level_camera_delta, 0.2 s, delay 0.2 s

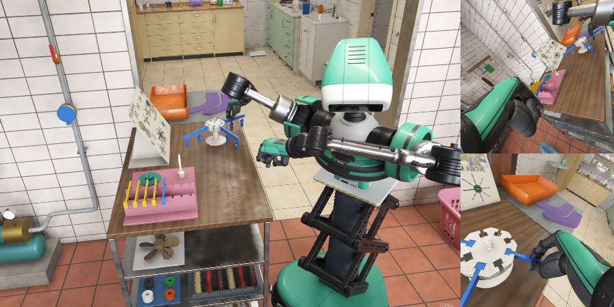R -28 812 1799, -26 96 -9, -42 -3 91, 0, tips 15 39 124, 24 53 125, 9 55 125, -10 43 56, -22 42 51. L 97 602 980, -26 93 25, 69 36 -63, 0, tips 21 -44 80, 17 -48 124, 6 -44 74, -10 -40 66, -22 -39 60. Base. Camera 907, -2 49 87, 100 4 0

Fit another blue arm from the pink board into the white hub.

R515499467500543500500t503526488i497487495m496487493r500500500l500499500 L500500500t500500500i500499500m500501500r500500500l500500500 B500500500
